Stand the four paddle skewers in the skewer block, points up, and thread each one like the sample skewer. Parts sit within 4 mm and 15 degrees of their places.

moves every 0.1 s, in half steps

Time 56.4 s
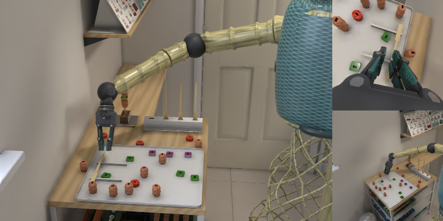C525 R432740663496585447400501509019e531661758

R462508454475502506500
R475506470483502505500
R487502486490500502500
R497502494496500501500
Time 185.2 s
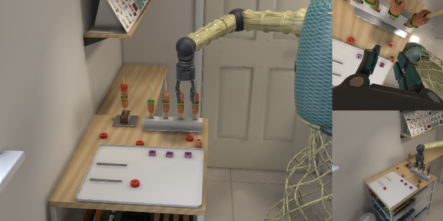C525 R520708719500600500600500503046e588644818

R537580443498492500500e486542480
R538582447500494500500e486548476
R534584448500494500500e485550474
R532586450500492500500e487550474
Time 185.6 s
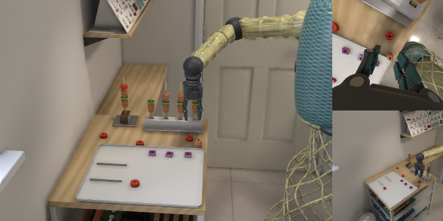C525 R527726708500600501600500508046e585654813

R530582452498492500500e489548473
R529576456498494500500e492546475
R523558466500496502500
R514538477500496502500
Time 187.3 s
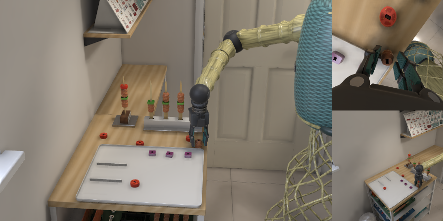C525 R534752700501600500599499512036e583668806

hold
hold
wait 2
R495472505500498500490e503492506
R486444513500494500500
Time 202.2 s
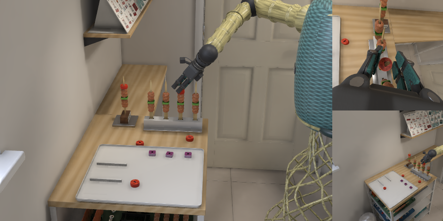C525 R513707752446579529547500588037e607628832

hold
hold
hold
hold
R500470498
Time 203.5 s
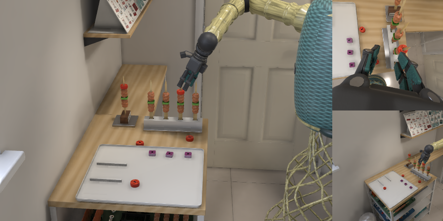C525 R520698731464591519545499589050e596621826

R514596461487498474500
R513600467488498476500e475554482
R511602472486500476500e481562483
R510602474486498476500e483560483
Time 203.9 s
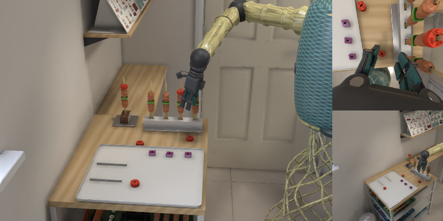C525 R523719724482598510544499590050e590632821

R508602478488498478500e483556481
R509598480488498480500
R507588483489498482500
R504568489492500487500
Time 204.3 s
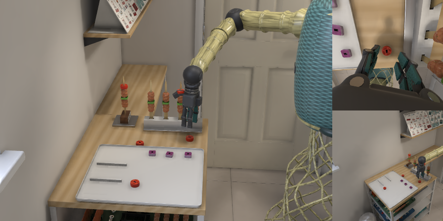C525 R525740721497600502543500590050e586643817

R503544493494500491500
R501520496
R502506498
hold
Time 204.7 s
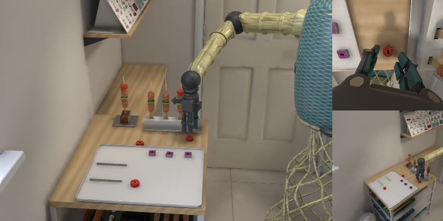C525 R525744720500600500543500590050e585646815

hold
R500516500
R500534502e504526497
R500548502e501530494
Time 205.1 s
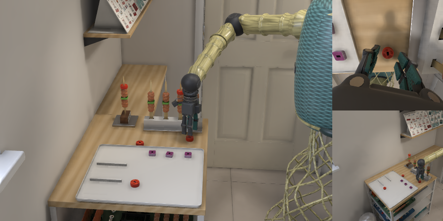C525 R525749720500600500543500590050e585649815

R500550502e499526492
R500538500
R502526500
R500512498
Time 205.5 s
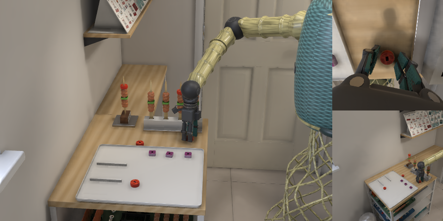C525 R525757721500600500543500590050e585653814

hold
hold
R500498500500500500477
hold
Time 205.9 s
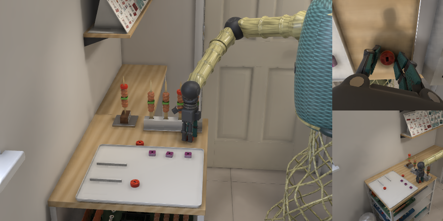C525 R525757721500600500543500590038e585653814

hold
hold
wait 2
R502468502
R503434506
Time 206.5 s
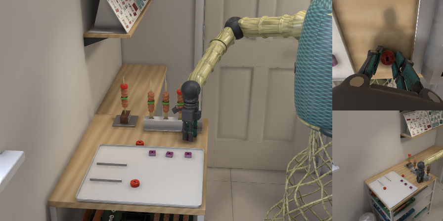C525 R525754721500600500543500590035e585652814

R506406513500502500500e516454524
R511396518e526448532
R512390520e525442530
R510390523500502498500e527446528
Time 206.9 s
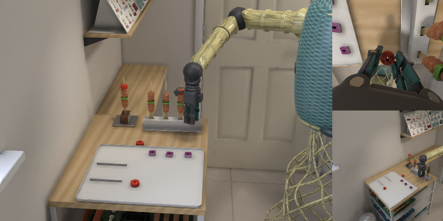C525 R527733724499600500543501590035e590641821

R510390525
R513392526
R515392530502502498500
R518394533e539452528
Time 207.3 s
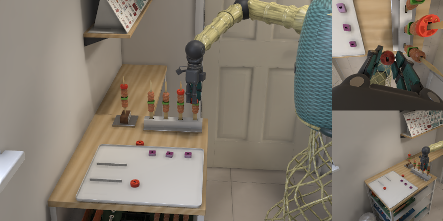C525 R529709730499600500545501589035e597628827

R519400541500502498500e550460530
R522416547e554462531
R522444545500502500500e551476528
R519472537
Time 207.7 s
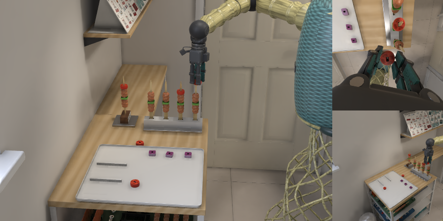C525 R534691740499600499546501589035e608621833

R510492521
hold
hold
hold
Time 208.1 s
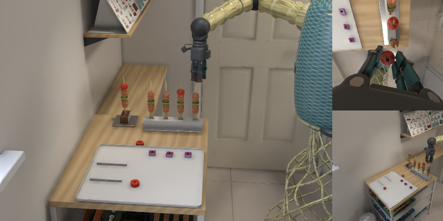C525 R535690742500600500546501589035e611620835

R495502517502500500500
R490504536
R489508540500500498500
R491512530
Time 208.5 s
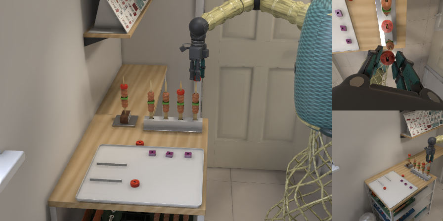C525 R533691748500600500546500589035e614621836

R496516515502500500500
R498522502
R500528498
R500536498
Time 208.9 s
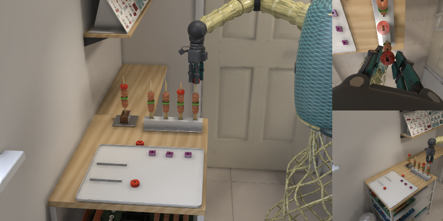C525 R533696750501600501546499589035e614622836

R500548500e498526500
R500556498e496528499
R501550496
R501536496
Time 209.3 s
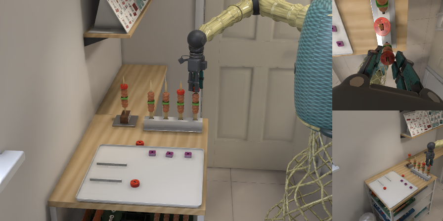C525 R533707750501600501546499589035e613627835

R500516498
hold
hold
R502500498
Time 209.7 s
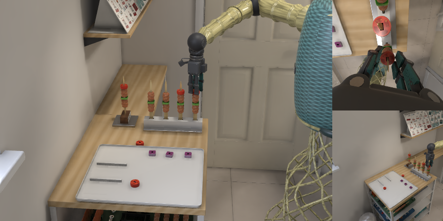C525 R533709750500600501546499589035e612628835

hold
hold
R500500498500500500514
hold
R500500500
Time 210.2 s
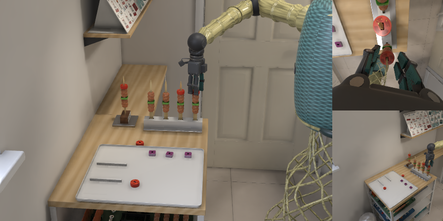C525 R533709750500600501546499589050e612628835

hold
hold
hold
hold
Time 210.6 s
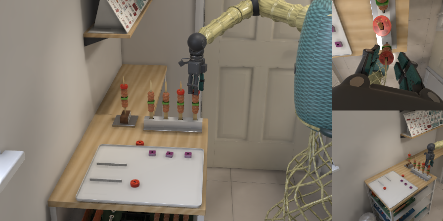C525 R533709750500600501546499589049e613628835

hold
hold
hold
R500500498
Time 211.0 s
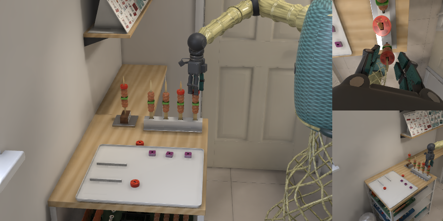C525 R533709750500600501546499589049e613628835

hold
hold
R500468500
R500434498e504478501
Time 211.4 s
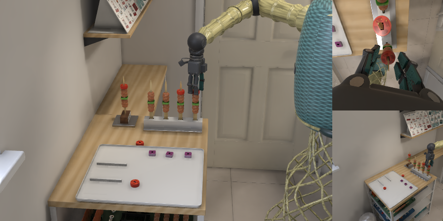C525 R533707750500600501546499589050e613627835

R496412487500502500500e498472498
R487414472500504500500
R468442443500512500500
R451474415500518498500
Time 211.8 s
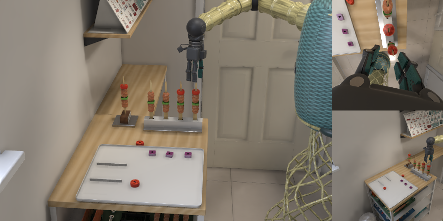C525 R530691744500600500550500587049e608620833

R445500402500520498500e398498438
R446510400500520500500e404508437
R449522403500520502500e410512434
R452532407500522502500e413518430
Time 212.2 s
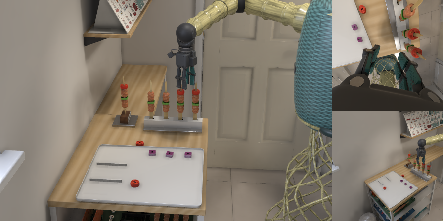C525 R518692723501600501562499578049e587621819

R450538407500522500500e421522432
R447540405498520500500
R450544407498520502500
R452542409498520502500
